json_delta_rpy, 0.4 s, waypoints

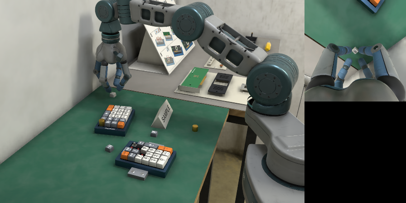R 551 -426 43, 1 0 -100, 93 -38 1, 34, tips 0 -26 158, 27 0 157, 0 26 158, -26 0 157. Base. Camera 405 638 530, 0 -89 -46, -100 -1 1

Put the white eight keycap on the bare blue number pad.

{"arm": {"position": {"x": 0.2, "y": 0.4, "z": -5.7}, "rotation": {"roll": -0.2, "pitch": 0.4, "yaw": -0.2}, "grip": 0.20, "thumb": {"thumb_x": 0.0, "thumb_y": 0.4, "thumb_z": 0.0}, "index": {"index_x": -0.8, "index_y": 0.0, "index_z": 0.0}, "middle": {"middle_x": 0.0, "middle_y": -1.0, "middle_z": 0.0}, "ring": {"ring_x": 0.8, "ring_y": 0.0, "ring_z": 0.0}}, "base": {"forward": 0.1, "left": 0.0, "turn_left": 0.0}}
